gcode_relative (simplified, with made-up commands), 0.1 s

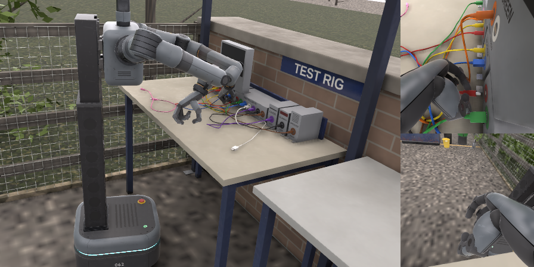R 279 -437 990, 4 -47 -88, -97 19 -15, 18, tips 17 23 108, 26 71 109, 6 44 75, -13 40 67. L 653 132 872, 55 7 -83, 59 -73 33, 0, tips 14 -37 108, 25 -55 111, 6 -45 64, -14 -43 57. Base. Camera -23 -1766 1568, 24 88 -41, 97 -23 7

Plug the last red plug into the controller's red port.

T1 G91 G1 X0.0 Y0.0 Z0.0 A0.0 B0.0 C0.0 S18.4
T2 G91 G1 X0.0 Y0.0 Z0.0 A0.0 B0.0 C0.0 S0.1
T2 M100 (thumb) -0.5 2.5 1.5
T2 M100 (index) 0.0 -2.0 1.5
T2 M100 (ring) 0.0 0.0 -1.1
